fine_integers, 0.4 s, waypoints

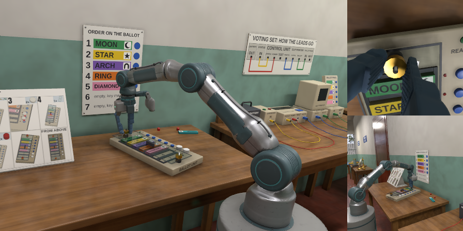R 676 285 66, 0 -9 -100, 1 -100 9, 25. Base. Camera -601 685 551, 86 -42 -28, -41 -91 10
67636,28520,6573,30560,139,7,2494,0,0,0

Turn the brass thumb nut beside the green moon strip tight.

66730,29047,6510,27735,-12975,-538,7,8,-67,-1
